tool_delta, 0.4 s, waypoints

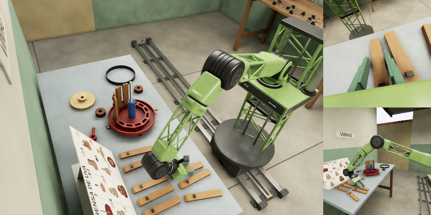R 202 1005 623, 71 61 35, 44 0 -90, 39. Base. Camera 1819, 5 70 71, 100 -7 0

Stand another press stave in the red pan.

R498500502500500500476 B500500500
